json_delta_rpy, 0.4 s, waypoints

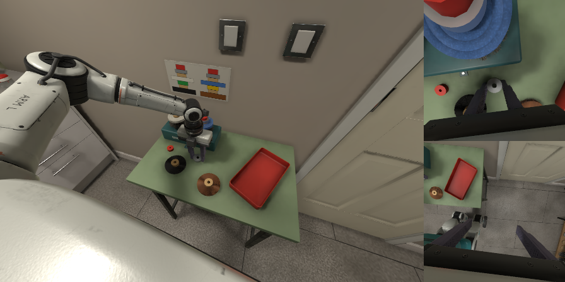R 320 -312 373, 0 0 -100, 0 -100 0, 128. L 476 236 14, 0 0 -100, 6 -100 0, 42. Base. Head 22 48. Camera 143 30 546, 62 25 -74, 38 -93 0

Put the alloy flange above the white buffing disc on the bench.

{"left": {"position": {"x": 0.0, "y": 0.0, "z": 1.0}, "grip": 0.49}, "base": {"forward": -0.2, "left": 0.0, "turn_left": 0.0}}
